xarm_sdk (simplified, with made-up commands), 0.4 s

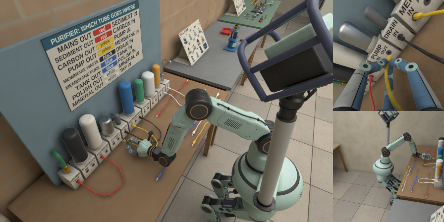R 597 240 856, 99 1 -17, -17 -7 -98, 1, tips 0 -10 147, 7 6 146, -5 5 145. Base. Camera 48 754 1766, 37 -63 -68, -86 -51 0
arm.set_servo_cartesian([597.0, 240.1, 855.8, -99.9, -4.0, -88.8])
arm.set_gripper_position(8)
arm.move_thumb(0.0, -9.7, 147.0)
arm.move_index(7.3, 5.9, 146.1)
arm.move_middle(-4.7, 4.9, 145.0)
base.move(0.0, 0.0, 0.0)

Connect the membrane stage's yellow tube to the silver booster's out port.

arm.set_servo_cartesian([610.0, 238.9, 855.0, -95.0, -4.2, -87.0])
arm.set_gripper_position(65)
arm.move_thumb(0.0, 16.1, 130.0)
arm.move_index(-3.8, -11.0, 135.1)
arm.move_middle(3.9, -11.9, 135.2)
